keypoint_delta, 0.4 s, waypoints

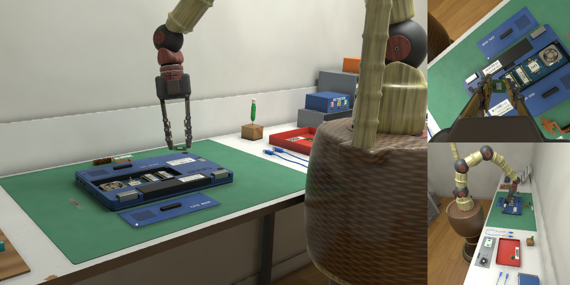R -87 326 1170, 12 96 -23, -99 11 -9, 33. Base. Camera 448, 1 27 96, 100 -2 0

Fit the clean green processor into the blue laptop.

R393524438516499543540499499 B500500500
